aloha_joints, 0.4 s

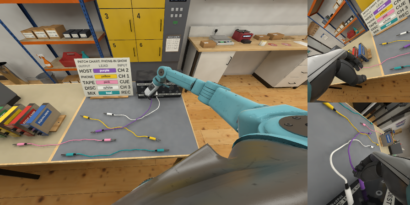R joints 58 35 -55 61 85 -65 -86, 579 -259 923, 30 -14 -94, -1 99 -15, 0, tips 16 47 123, 24 53 126, 4 54 126. L joints 21 55 10 123 55 -98 21, 426 399 1123, 0 0 -100, -100 0 0, 24, tips 15 -28 124, 24 -67 126, 7 -66 125. Torso joints 396. Base. Head -28 48. Camera 109 -36 1450, 59 -31 -75, -47 -88 0
[0.365, 0.954, 0.183, 2.138, 0.968, -1.704, 0.361, 0.25, 0.015, -0.028, 0.124, 0.024, -0.067, 0.126, 0.007, -0.066, 0.125, 1.018, 0.613, -0.955, 1.061, 1.475, -1.142, -1.508, 0.00, 0.016, 0.047, 0.123, 0.024, 0.053, 0.126, 0.004, 0.054, 0.126, 0.396, 0.000, 0.000, 0.000, -0.488, 0.844]

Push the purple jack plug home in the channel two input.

[0.377, 0.953, 0.167, 2.132, 0.964, -1.703, 0.363, 0.25, 0.015, -0.027, 0.124, 0.024, -0.067, 0.125, 0.007, -0.066, 0.125, 1.051, 0.575, -0.946, 0.959, 1.483, -1.149, -1.569, 0.00, 0.019, 0.070, 0.111, 0.020, 0.036, 0.119, 0.005, 0.040, 0.118, 0.396, 0.000, 0.000, 0.000, -0.487, 0.844]
